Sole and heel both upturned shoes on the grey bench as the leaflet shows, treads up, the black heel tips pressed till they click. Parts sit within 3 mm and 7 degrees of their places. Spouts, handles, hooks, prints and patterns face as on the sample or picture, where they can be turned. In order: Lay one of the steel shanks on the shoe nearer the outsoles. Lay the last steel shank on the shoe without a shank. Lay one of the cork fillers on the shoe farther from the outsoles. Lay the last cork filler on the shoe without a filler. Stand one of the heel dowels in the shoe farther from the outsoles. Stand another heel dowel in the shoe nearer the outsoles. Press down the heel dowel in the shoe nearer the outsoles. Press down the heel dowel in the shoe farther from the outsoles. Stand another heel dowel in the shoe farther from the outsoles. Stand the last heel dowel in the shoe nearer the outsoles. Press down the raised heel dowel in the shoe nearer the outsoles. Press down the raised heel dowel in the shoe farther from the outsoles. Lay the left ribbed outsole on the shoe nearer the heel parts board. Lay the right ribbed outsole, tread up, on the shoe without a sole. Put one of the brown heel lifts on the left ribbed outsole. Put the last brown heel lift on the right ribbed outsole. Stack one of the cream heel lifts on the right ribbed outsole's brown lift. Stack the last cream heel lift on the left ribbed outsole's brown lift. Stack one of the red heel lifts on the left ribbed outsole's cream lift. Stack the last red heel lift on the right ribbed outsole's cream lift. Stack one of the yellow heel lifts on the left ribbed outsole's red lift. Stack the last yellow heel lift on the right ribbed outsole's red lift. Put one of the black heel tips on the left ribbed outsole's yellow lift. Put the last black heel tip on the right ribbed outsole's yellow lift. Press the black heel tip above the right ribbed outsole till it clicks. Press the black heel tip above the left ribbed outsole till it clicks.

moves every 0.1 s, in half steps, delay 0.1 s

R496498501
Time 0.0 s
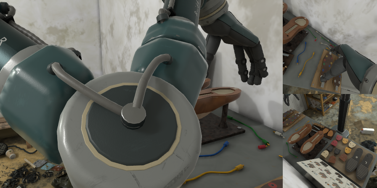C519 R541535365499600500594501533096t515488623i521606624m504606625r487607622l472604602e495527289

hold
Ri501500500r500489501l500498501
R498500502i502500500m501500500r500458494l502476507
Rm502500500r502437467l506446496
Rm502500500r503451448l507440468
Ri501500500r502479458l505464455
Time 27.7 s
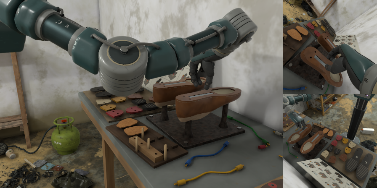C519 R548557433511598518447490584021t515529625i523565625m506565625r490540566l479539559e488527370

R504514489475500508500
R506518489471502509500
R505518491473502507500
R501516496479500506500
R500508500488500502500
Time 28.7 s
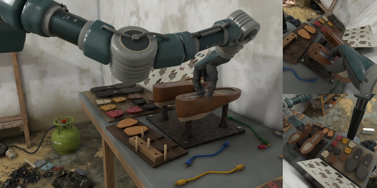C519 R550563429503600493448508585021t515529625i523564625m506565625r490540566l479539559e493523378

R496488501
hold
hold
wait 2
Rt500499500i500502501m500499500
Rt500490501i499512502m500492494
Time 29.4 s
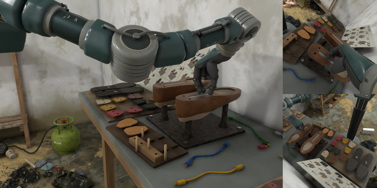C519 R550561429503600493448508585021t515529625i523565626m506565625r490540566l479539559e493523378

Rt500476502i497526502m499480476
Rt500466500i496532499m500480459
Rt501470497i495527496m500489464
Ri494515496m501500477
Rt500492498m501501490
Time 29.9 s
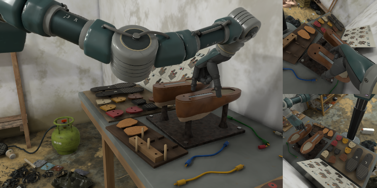C519 R550561429503600493448508585065t515492624i518602625m506543582r490540566l479539559e493523378

hold
Rm500500498
R496492501t500504501i500496501
R496482501
R486468502500496500500t500504501i500495501
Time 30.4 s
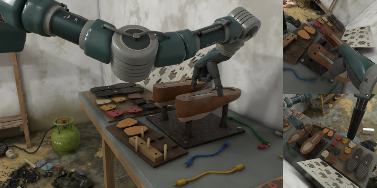C519 R550560429503600493448508585068t515490624i515603625m506544575r490540566l479539559e493523378

R470452503500490500500t500504501i500495501
R443454502500476500500t500509502i500491502m500500498r500500499l500500499e495486470
R411472499500458500500t500502500i500498500m500499500r499500500l500500501e489482449
R388494499502444502500t500504501i500496501m500500499r500500499l500500499e488478443
R387510501503436504500t500497499i500504499m500500501r500500501l500500501e488482455
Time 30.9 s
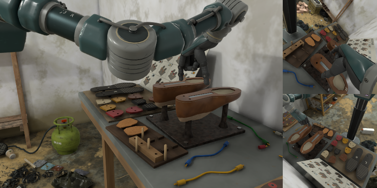C519 R536552429505600494430508571057t515497625i515595626m506543574r490540566l479539559e492520372

R394520506503432506500e493482473
R402524509501432506500e500480486
R409528512501432506500e503482495
R411532513501432506500e508490509
R416536517501432504500e511490518
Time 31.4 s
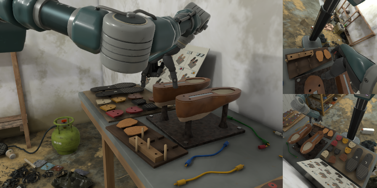C519 R508558431503600498401503512061t515495625i515598625m506544574r490540566l479539560e491514365

R419542522501432504500e517484528
R424550529499432504500e519492541
R429558537499434504500e525492561
R439568545499434504500e523504577
R450578553499436504500e520514594
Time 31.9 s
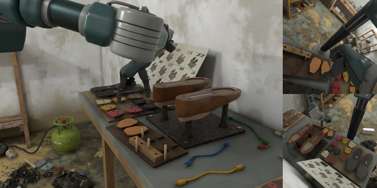C519 R490573440500600499412500452061t515495625i515598625m506544574r490540566l479539560e497512378

R462580553499446504500e514518595
R477574545498460502500e505522578
R489558528500474500500
R494542511
R496522503
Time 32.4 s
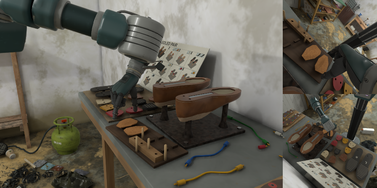C519 R484590449498600498433497426061t515495625i515598625m506544574r490540566l479539560e498518395

R498508500
hold
hold
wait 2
R498510500
R498522500
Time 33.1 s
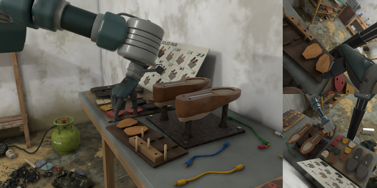C519 R484592449499600498432498426061t515495625i515598625m506544574r490540566l479539560e498519395

R498528500
R498526500
R496516501
hold
hold
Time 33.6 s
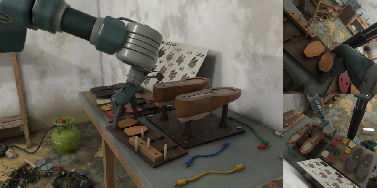C519 R484597449499600498432498426061t515495625i515598625m506544574r490540566l479539560e497521396

R498498500
hold
hold
hold
R500498500
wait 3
Rt500505500i500495500
hold
Ri500495500
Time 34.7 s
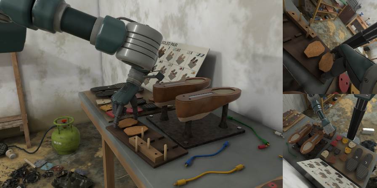C519 R485597449499600498432498426056t516498625i515595625m506544574r490540566l479539560e497521396

Rt500504500i500495500
Rt500504500i500499500
Ri500496500m500500499r500500499l500500499
Rt499504501i500494501m500500497r500500497l501500497
Rt499505501i500492501
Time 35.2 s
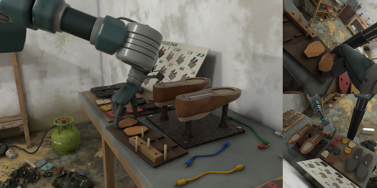C519 R485597449499600498432498426052t516501624i515593625m506544574r490540566l478539560e497521396

Rt500506501m500500497r500500497l501500497
Rt501507500i500495500m500500497r500500497
R496494501m500500497l500501498
R498486500
R500468500500504500500i500494501m500500498r500501498l500501499
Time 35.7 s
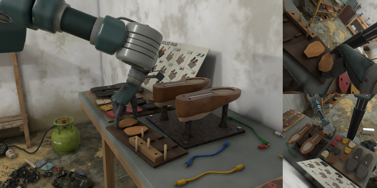C519 R484596449499600498432498426052t515501624i515592625m506544569r490540561l479540555e497521396

R500446500500514500500
R503430495500530502500e508464466
R508420488503548504500
R515418483505558503500
R521424480507564503500
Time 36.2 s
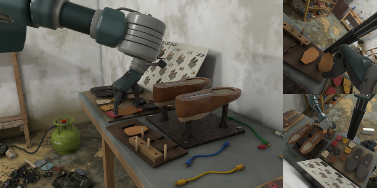C519 R486582448497600500419497442052t516501624i515592626m506544567r490541560l479540554e498514389

R527434479504564501500
R531444480504564501500
R538454483506564501500
R542460483506564501500e479476435
R544466484506564499500
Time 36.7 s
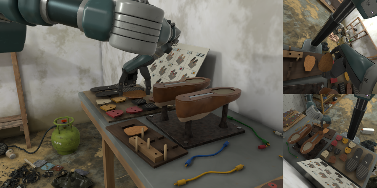C519 R495565442498600507400498502052t516501624i515592626m506544567r490541560l479540554e494506366

R547472488506564499500
R547476492506564497500t499506500i501493500
R548480494506564497500
R548482496505564495500
R548486496505564495500
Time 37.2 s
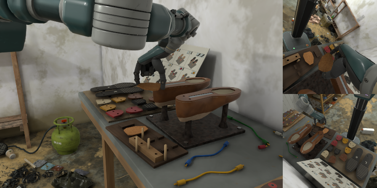C519 R509558440505599511418498558052t515500624i515591625m506544567r490541560l479540554e487503353

R548486498505564495500e478486465
R549488500503564495500e481484471
R549490502503564493500e484486476
R549490504503564493500
R551492503503564493500
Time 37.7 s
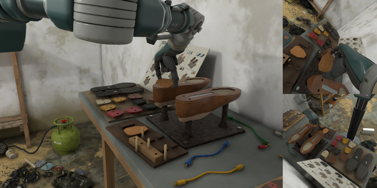C519 R523555439516598508464498593052t514500624i515591625m506544567r490541560l479540554e483500346

R552492505501566494500t501506501i500495501
R554494507501566494500
R554494507499564494500
R556496507499564494500
R559496510497566494500
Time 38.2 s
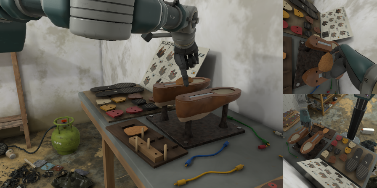C519 R537554440522598498517498599052t515501624i515592626m506544567r490541560l479540554e483499347

R563498510497566494500
R567500511497566494500e533506551
R573502512495564495500e537506563
R577504513493564495500e539508574
R575512511493558495500e539510583
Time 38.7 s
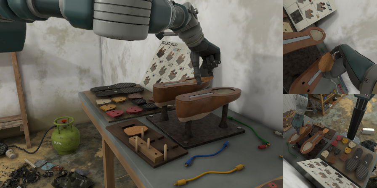C519 R555554442520597483568498573052t515501624i515592626m506544567r490541560l479540554e491500358

R566520509495548497500
R547524504496532499500
R522524498498516498500
R506518497
hold
